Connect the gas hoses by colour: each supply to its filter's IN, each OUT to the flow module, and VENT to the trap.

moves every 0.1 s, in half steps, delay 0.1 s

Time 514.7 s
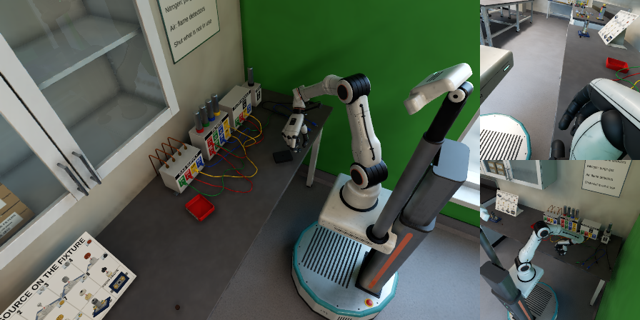C547 R563779524529592474433500426009t524545655i525589657m509562606r486558594l470556584e599665492

B512457500
B514450500
B515445500
B516440500
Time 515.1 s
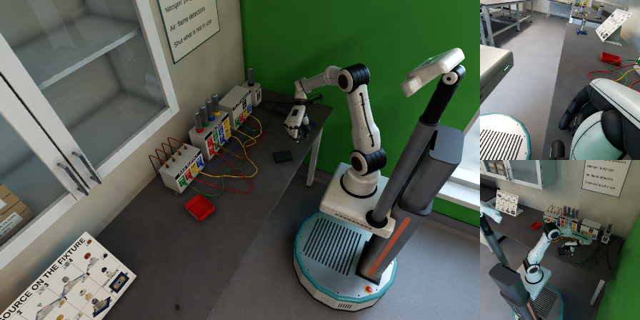C547 R569779545529592473433500426009t524545655i525589657m509562606r486558594l470556584e604665513

B517438500
B517440500
B516443500
B515447500
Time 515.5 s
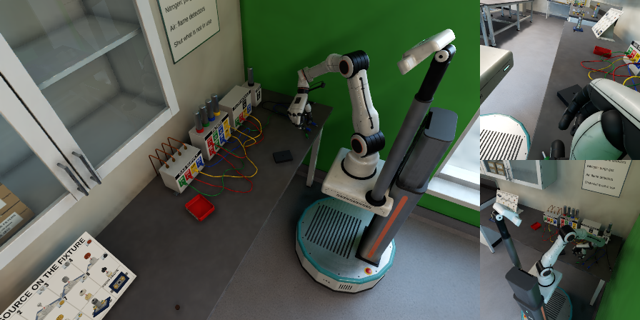C547 R575779569529592473433499426009t524545655i525589657m509562606r486558594l470556584e610665534

B512456500
B510464500
B507475500
B504486500
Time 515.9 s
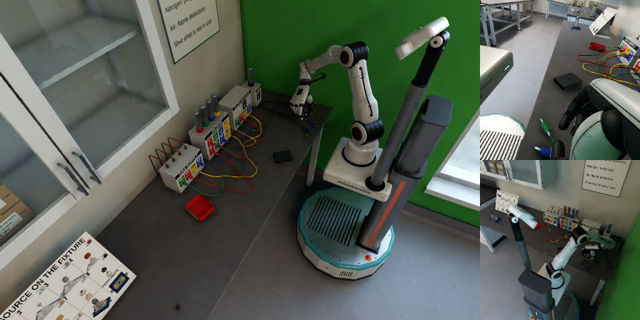C547 R580779588529592473433499426009t524545655i525589657m509562606r486558594l470556584e615665554

hold
hold
hold
hold
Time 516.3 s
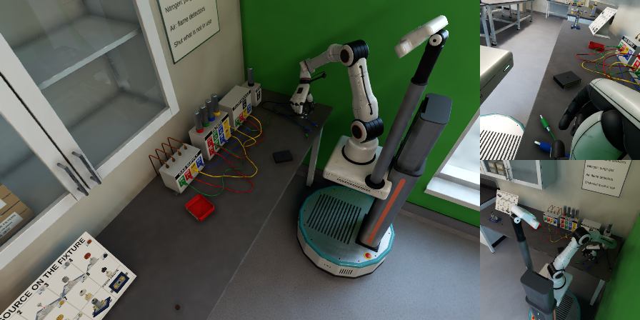C547 R581779590529592473433499426009t524545655i525589657m509562606r486558594l470556584e616665558

hold
R500526500
R497552501
R498560499
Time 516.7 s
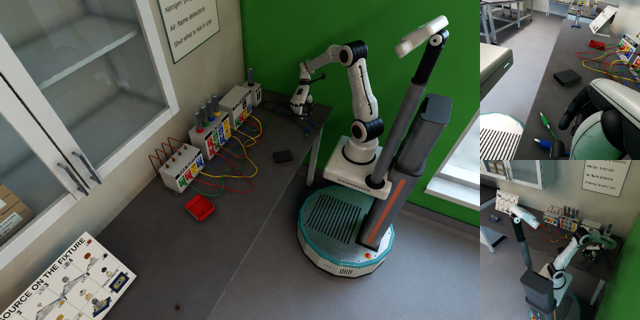C547 R580785590529592473433499426009t524545655i525589657m509562606r486558594l470556584e615667561

R500552500501500498500
R501530498
hold
hold
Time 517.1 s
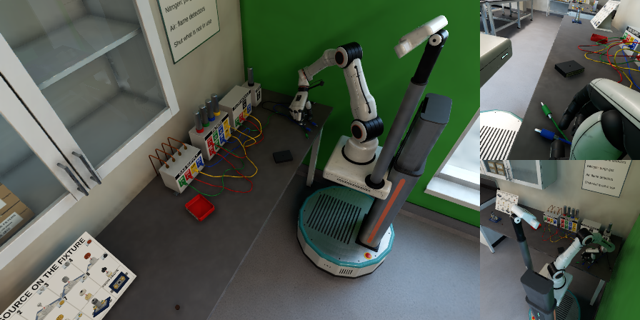C547 R580792590530591473433500426009t524545655i525589657m509562606r486558594l470556584e613670564

hold
hold
hold
R499500497
hold
